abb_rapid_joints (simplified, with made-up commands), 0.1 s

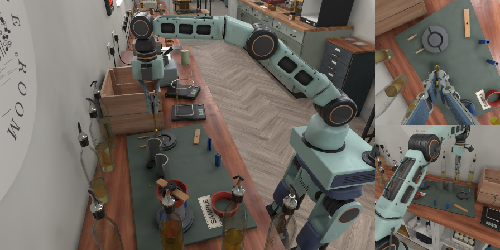R joints 10 45 -2 42 2 93 -94, 647 -111 233, 0 1 -100, -99 12 0, 5. Torso joints 445. Base. Camera 629 699 691, -10 -83 -56, -99 15 -3
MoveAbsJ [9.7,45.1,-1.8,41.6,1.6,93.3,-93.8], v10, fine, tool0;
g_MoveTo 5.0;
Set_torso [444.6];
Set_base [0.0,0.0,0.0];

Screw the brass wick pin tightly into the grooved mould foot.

MoveAbsJ [14.2,43.8,0.8,48.8,-0.2,87.5,-112.0], v300, fine, tool0;
g_MoveTo 0.1;
Set_base [-0.2,0.2,0.0];
